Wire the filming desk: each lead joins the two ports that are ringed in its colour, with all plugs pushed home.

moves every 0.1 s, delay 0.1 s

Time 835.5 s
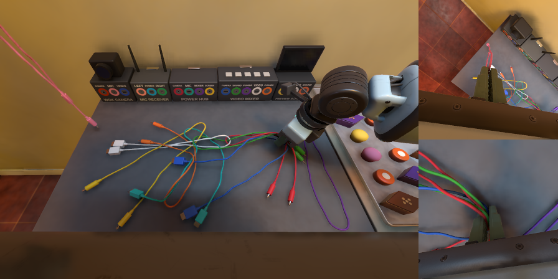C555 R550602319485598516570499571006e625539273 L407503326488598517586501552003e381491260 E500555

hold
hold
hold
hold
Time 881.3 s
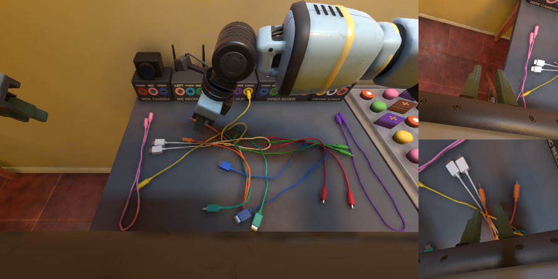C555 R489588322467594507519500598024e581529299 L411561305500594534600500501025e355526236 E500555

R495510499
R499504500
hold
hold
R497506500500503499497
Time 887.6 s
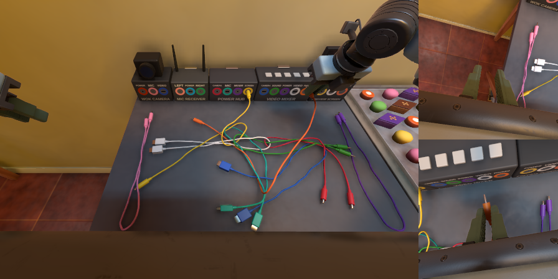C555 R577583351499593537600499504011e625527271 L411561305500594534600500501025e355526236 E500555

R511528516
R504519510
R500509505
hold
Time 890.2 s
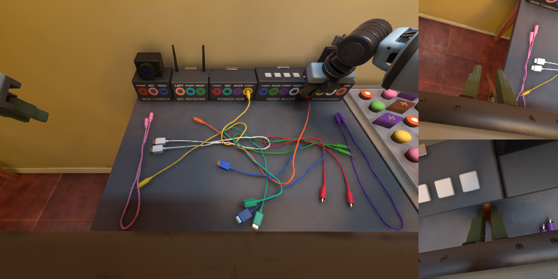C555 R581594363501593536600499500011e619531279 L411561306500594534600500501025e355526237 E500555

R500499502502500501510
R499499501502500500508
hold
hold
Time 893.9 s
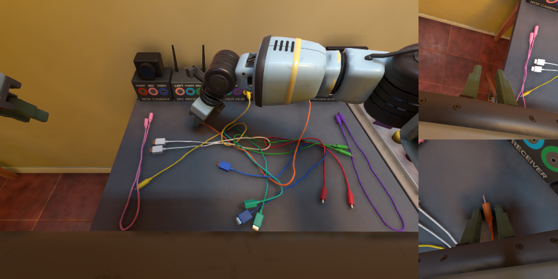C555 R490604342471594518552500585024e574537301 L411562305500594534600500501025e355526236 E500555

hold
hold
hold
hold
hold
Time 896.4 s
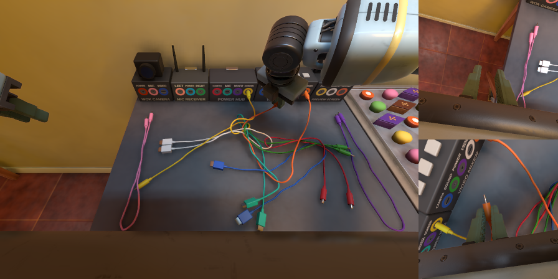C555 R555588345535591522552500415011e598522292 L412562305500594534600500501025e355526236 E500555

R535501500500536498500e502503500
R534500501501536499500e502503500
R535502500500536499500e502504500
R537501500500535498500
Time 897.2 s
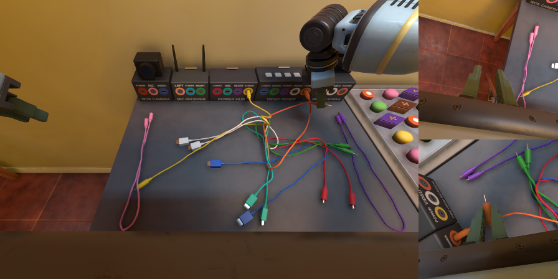C555 R588589345542589484463500407011e605526289 L411561305500594534600500501025e355526236 E500555

R535501494
R533501492e520497485
R532501490
R531501488
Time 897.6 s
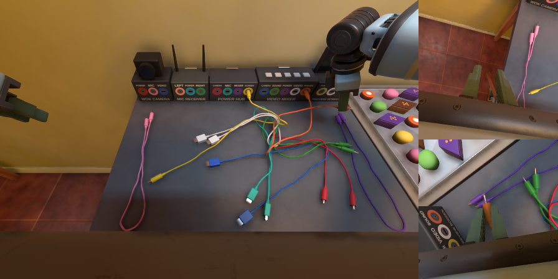C555 R603589341542589483462500407011e613526283 L411561305500594534600500501025e355526236 E500555

R531502487
R531501488
R526501490
R519501492
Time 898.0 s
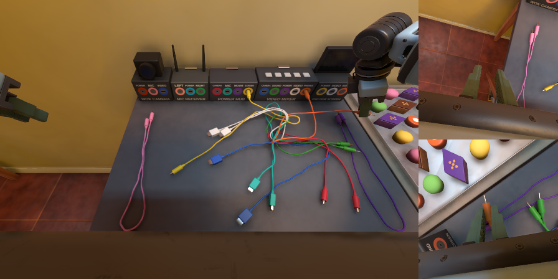C555 R616590336542589483462500407011e621527276 L411561305500594534600500501025e355526236 E500555

R510501496
R504500499
hold
hold
R499499504500495501500
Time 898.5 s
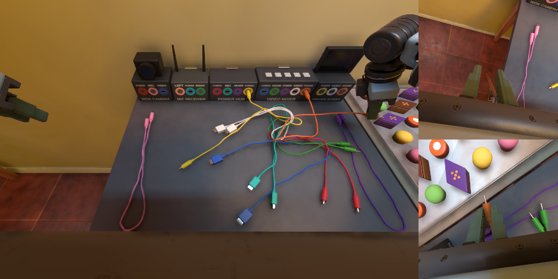C555 R618590335542589483462500407011e623527274 L411561305500594534600500501025e355526236 E500555

R498499509500489501500e499495501
R498499512500480501500
R498499512501472501500
R498499512501467502500
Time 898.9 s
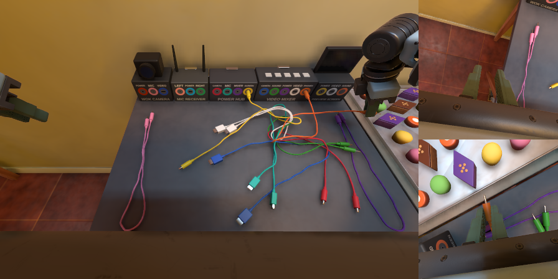C555 R618590339543590492483499401011e624526273 L411562305500594534600500501025e355526236 E500555

R498499512500465502500
R498500512500464502500e510499486
R497500512500463502500e510497486
R497500512499464502500
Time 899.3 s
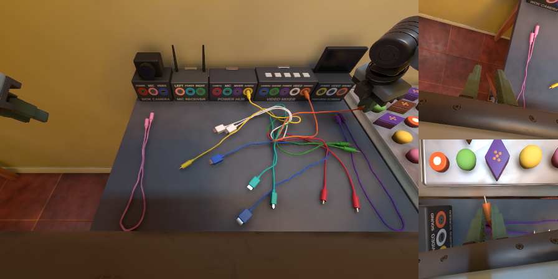C555 R617590344539591514535500406011e628526267 L411562305500594534600500501025e355526236 E500555

R496501511499464501500
R496502511499464501500
R496502510499464501500
R496502510499464501500
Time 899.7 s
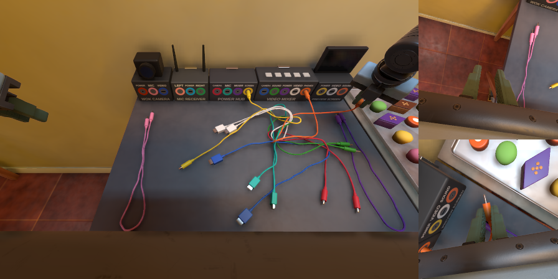C555 R615590349524592530578499437011e632528262 L411561305500594534600500501025e355526236 E500555

R496503509499464501500e505503494
R497504509498465500500e502501499
R497503510499469500500e499502502
R498506511499478500500
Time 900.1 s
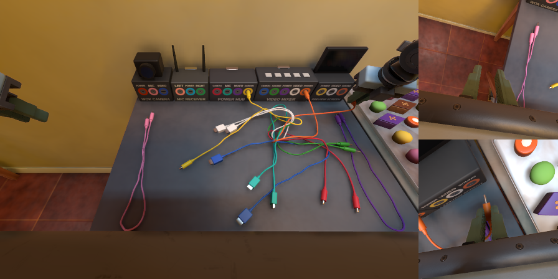C555 R613592353506593535599500484011e633529261 L411562305500594534600500501025e355526236 E500555

R499507512500488499500
R499505508500495499500
hold
hold
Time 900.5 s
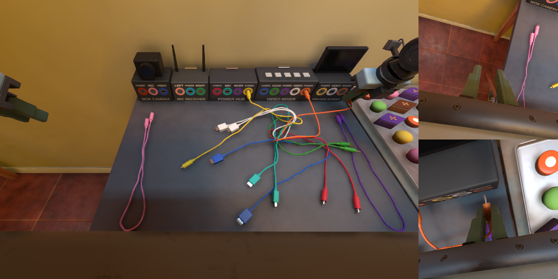C555 R612594357501594535600499500011e631530264 L411561305500594534600500501025e355526236 E500555

hold
R500500502
R500501504
R500501506
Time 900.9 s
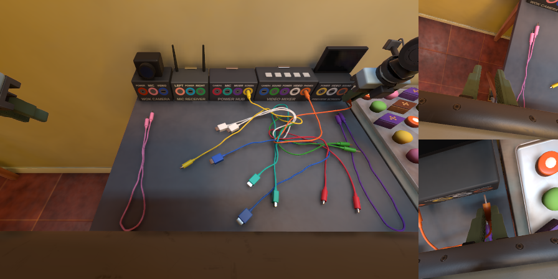C555 R612594357501594535600499500011e631530265 L411561305500594534600500501025e355526236 E500555

R500500506
R500500509
R500500511
R500500513502500500500
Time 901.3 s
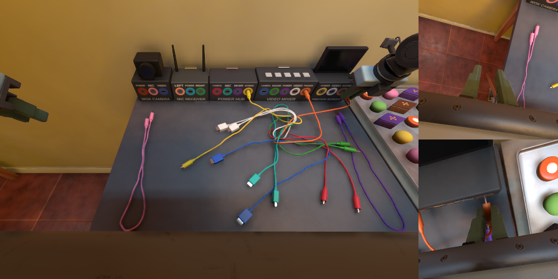C555 R612594361501594534600499500011e629531268 L411561305500594534600500501025e355526237 E500555

R500500515503500500500
R501500515
R501500517504500500500
hold
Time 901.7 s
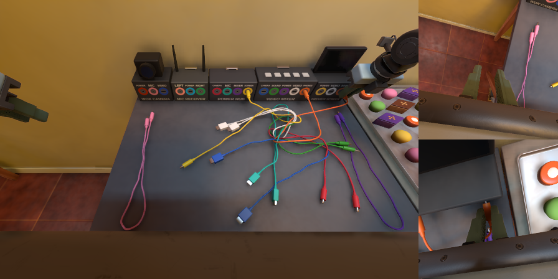C555 R612594363500594534600499501011e627531270 L411561305500594534600500501025e355526237 E500555

hold
hold
R500500507503500500500
R500500501501500500510
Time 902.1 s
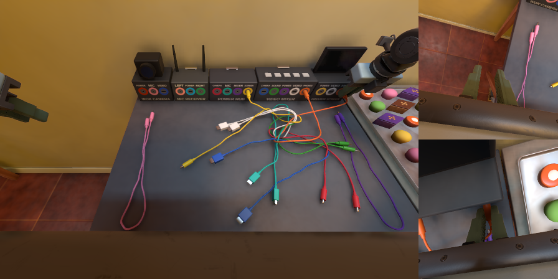C555 R612594363500594534600499501011e627531270 L411561305500594534600500501025e355526237 E500555

R500500500501500500508
hold
hold
R500498499
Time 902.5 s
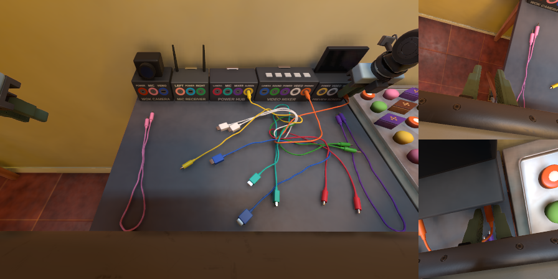C555 R612594362500594535600499501019e628531269 L411561305500594534600500501025e355526236 E500555

R500493497
R498485494500500500505e504491494
R490478488e505488490
R479475482500498500500e506489489
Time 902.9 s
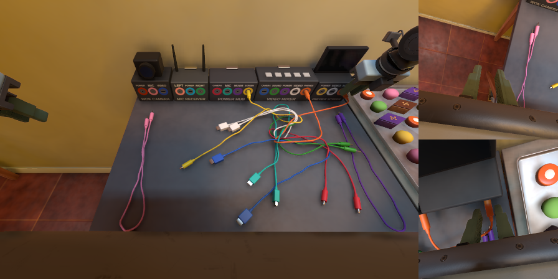C555 R609587359500594535600499501024e629528266 L411561305500594534600500501025e355526236 E500555

R464482480500492500500e505493491
R452493479500485500500e502495496
R444498479500478500500
R442500478499472500500
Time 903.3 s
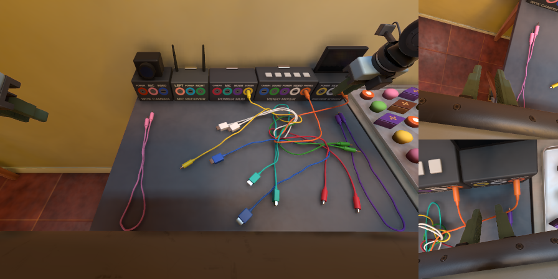C555 R592583351493593535598499521024e631526263 L411562305500594534600500501025e355526236 E500555

R441501477499467500500
R441500477500465500500e494498508
R442499477500465500500e492497511
R442499476499465500500e488498516
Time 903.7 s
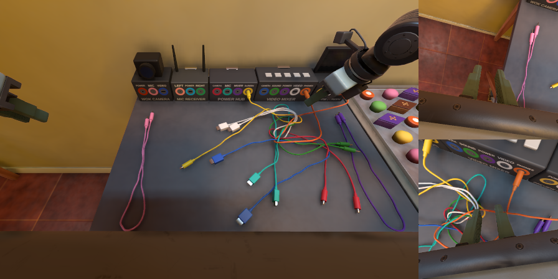C555 R567583341478594527576499565024e628525267 L411561305500594534600500501025e355526236 E500555

R442500476499466500500e484498520
R442500476500466500500e480498523
R443500476500465501500e479499523
R444500475500465500500e474500526
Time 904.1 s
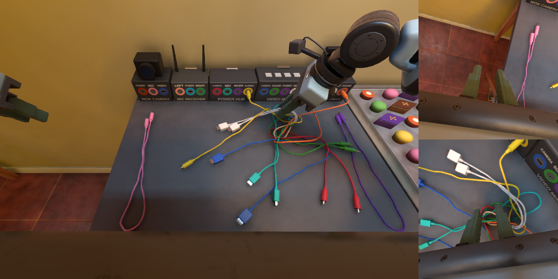C555 R542583330468594512533500594024e620524276 L411561305500594534600500501025e355526236 E500555

R444500476500466500500e469500528
R444500475500466500500e464500529
R444500476500466500500e461503528
R445500475500466500500e457503527
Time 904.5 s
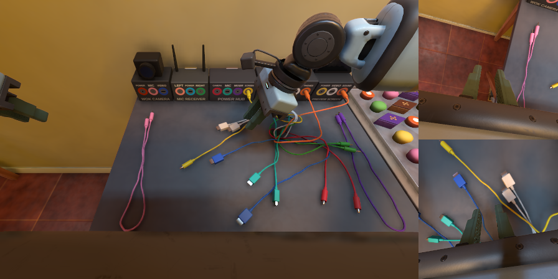C555 R518583319467594495483500598024e605525289 L411561305500594534600500501025e355526236 E500555

R446500476500469500500e452501525
R447501477500473500500e450503522
R452507479500480500500e455505517
R460514482500488500500e463507512
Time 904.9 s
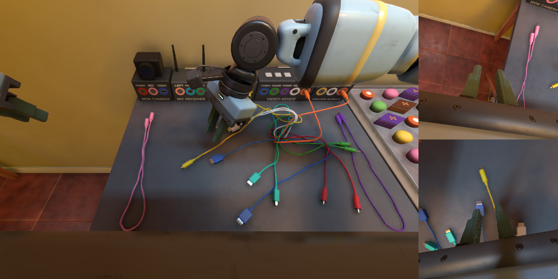C555 R495584310472594482445500584024e584526298 L411561305500594534600500501025e355526236 E500555

R474518487500494501500e477509507
R486516493500498501500
R495510498
hold
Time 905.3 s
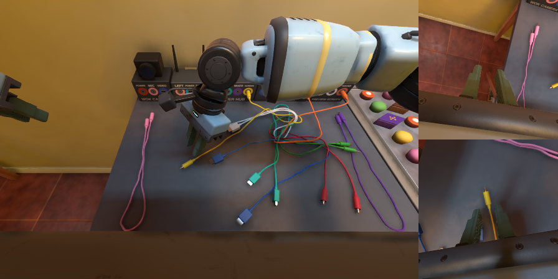C555 R487591306472594480441500581024e577529300 L411562305500594534600500501025e355526236 E500555

hold
hold
R498507498
R496516495
R493524493500499499500
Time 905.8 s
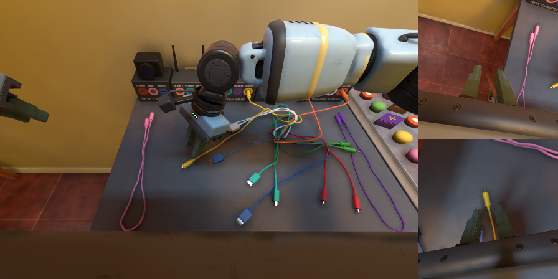C555 R487593305472594480441500581024e576531300 L411562305500594534600500501025e355526236 E500555

R492527493
R494524494
R496515496
R498507498
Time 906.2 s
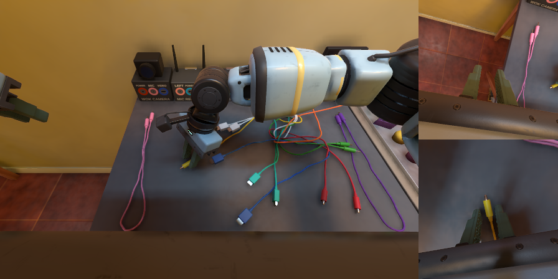C555 R484603302473594480440500580024e573537301 L411562305500594534600500501025e355526236 E500555

hold
hold
R500500501500500500476
hold
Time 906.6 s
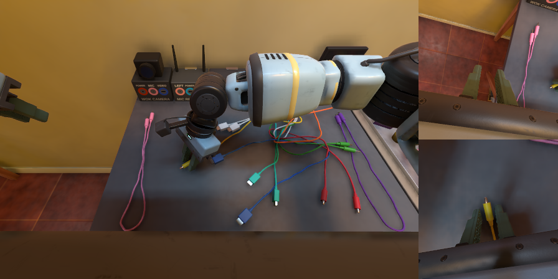C555 R484604302473594480440500580024e573537301 L411562305500594534600500501025e355526236 E500555

R500500500
hold
hold
hold
R500491500e500492500
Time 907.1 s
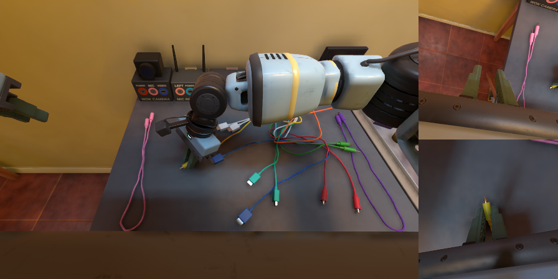C555 R484604302473594480440500580011e573537301 L411562305500594534600500501025e355526236 E500555

R500481500e503486499
R502467501500502500500e506479498
R505457502500504500500e509477497
R514454506500509500500e519476494
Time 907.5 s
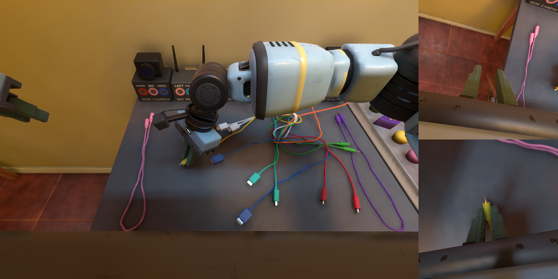C555 R484594303473594481442500581011e575529300 L411562305500594534600500501025e355526236 E500555

R525459511500515500500e528475491
R537472517499522500500e540481486
R545485520499527500500e547488482
R550494523500529500500e548493479
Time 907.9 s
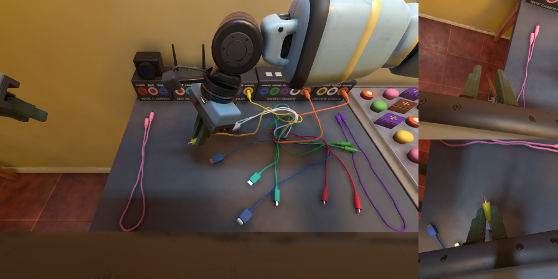C555 R499578309468594490470500595011e591521295 L411561305500594534600500501025e355526236 E500555

R551500523500530500500e545496477
R551501523500531500500e541498476
R551499524500531500500e537498475
R551500523500530500500e533499475
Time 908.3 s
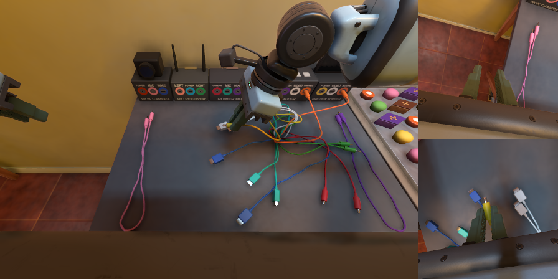C555 R518578318466594504510500599011e609519284 L411561305500594534600500501025e355526236 E500555

R552501523500530500500e530501475
R552499523500531499500e526499476
R552500523500531499500e522501478
R552500523500531500500e520503479
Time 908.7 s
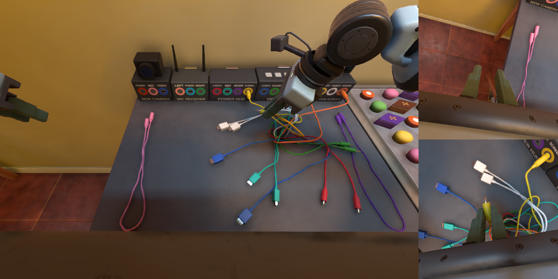C555 R541578328471594518553500585011e621520274 L411561305500594534600500501025e355526236 E500555

R553501523500531500500e519503479
R554499523500531500500e514502483
R554500522500531499500e512503485
R554500522500531499500e509502488
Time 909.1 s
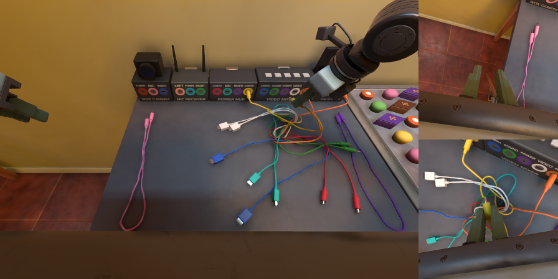C555 R564578338482594529585500552011e628521266 L411562305500594534600500501025e355526236 E500555

R553501522501529499500e506502492
R550506524501526500500e503504497
R546515525500522500500e500506502
R536525526500516500500e495508510
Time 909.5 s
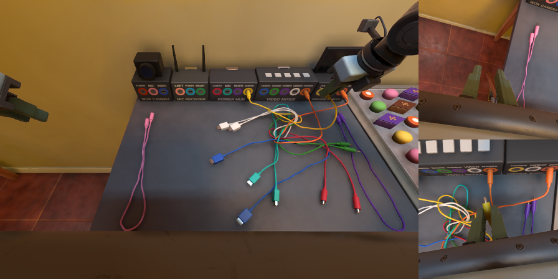C555 R586580348496594534599500513011e629523265 L411561305500594534600500501025e355526236 E500555

R523531525500510500500e492509514
R511530519
R504521513501501499500
R500511506
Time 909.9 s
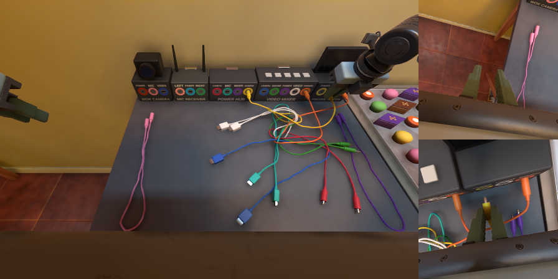C555 R595593358501594535600499500011e626527270 L411562305500594534600500501025e355526236 E500555

hold
hold
hold
hold
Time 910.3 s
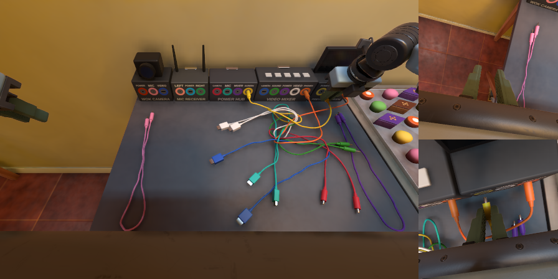C555 R595594358501594535600499500011e626527270 L411562305500594534600500501025e355526236 E500555

R500500502
R499500504
R499501505
R500500506500500501500
R500500506
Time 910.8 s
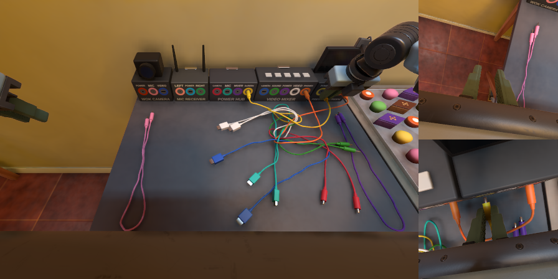C555 R595594360501594535600499500011e625528272 L411562305500594534600500501025e355526236 E500555

R500500506
R500500508
R500499509
R499499510502500500500
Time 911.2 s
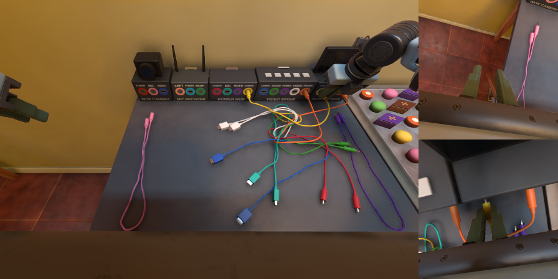C555 R595594361500594533600500500011e624528274 L411561305500594534600500501025e355526237 E500555

R499499512503500500500
R500499513504500500500
R499499512
R500499513504499500500
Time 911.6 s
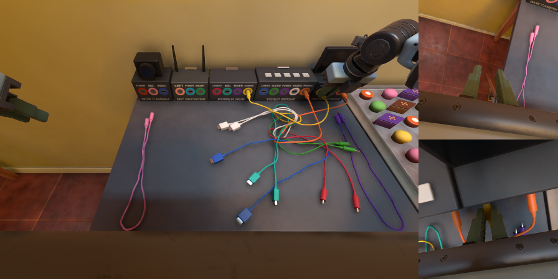C555 R595594363500594534600500500011e623528275 L411561305500594534600500501025e355526237 E500555

hold
R500499513
hold
hold
R500499507503500500500
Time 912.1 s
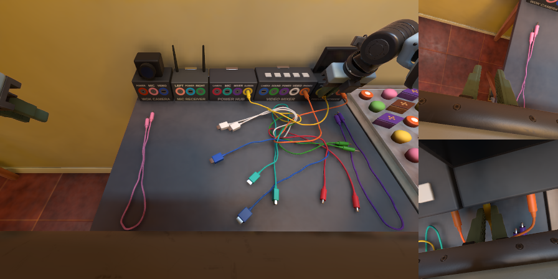C555 R595594363500594534600500500011e623528275 L411561305500594534600500501025e355526237 E500555

R499499502502500500510
R499499501501500500508
hold
hold
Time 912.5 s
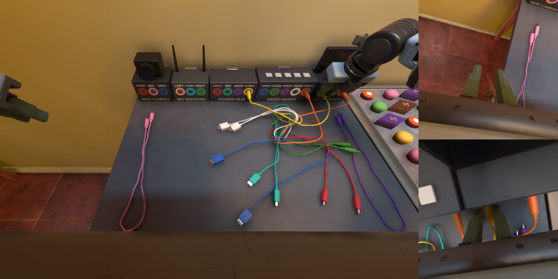C555 R595594362500594534600500500019e623528274 L411562305500594534600500501025e355526236 E500555

R500499498
R500493497
R498486494500499500515e504492495
R490478490500498500500e503488493
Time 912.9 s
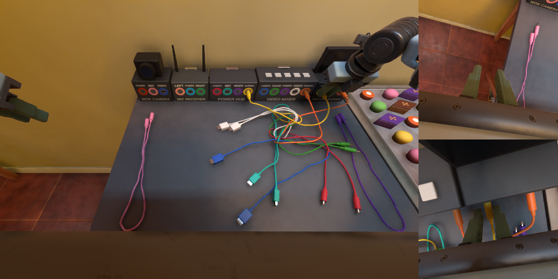C555 R594591361500594535600500501027e624527272 L411562305500594534600500501025e355526236 E500555

R480476487500495500500e502488495
R467483487500486500500e500493498
R457490489500476500500e496496504
R454499489499469499500e494500507
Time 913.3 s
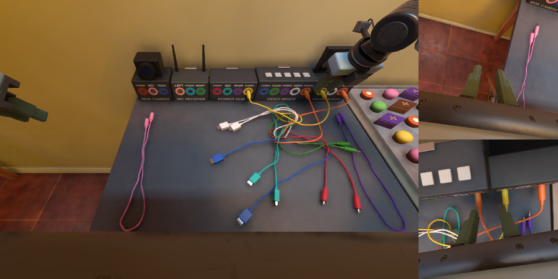C555 R581583356493594534598500521034e624523272 L411561305500594534600500501025e355526236 E500555

R455500490500467500500e493500508
R457501490500466500500
R458500490500465500500
R458500490500465500500
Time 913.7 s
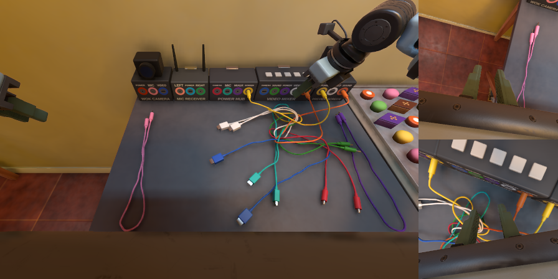C555 R562583351478594526576499566034e621524276 L411561305500594534600500501025e355526236 E500555

R458500490500466500500
R459500490500466500500e482502517
R459500489500465500500e479500518
R459500489500465500500
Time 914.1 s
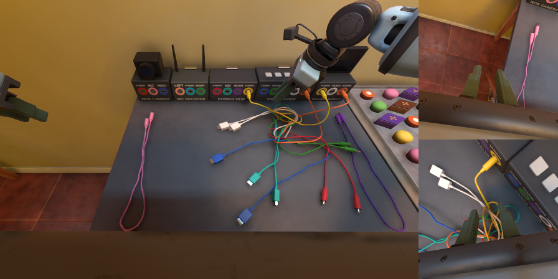C555 R545583347468594512533499594034e613525283 L411562305500594534600500501025e355526236 E500555

R459501488500466500500
R460501489500466500500
R460502489500467500500
R461508489500471500500e468506518
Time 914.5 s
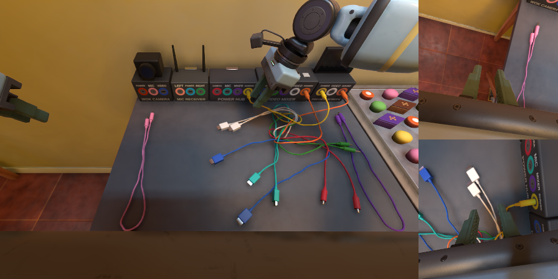C555 R527584342467594494483500599034e601528292 L411562305500594534600500501025e355526236 E500555

R464515490500478500500e470506515
R475518493500487500500
R486515496500495500500
R496510498
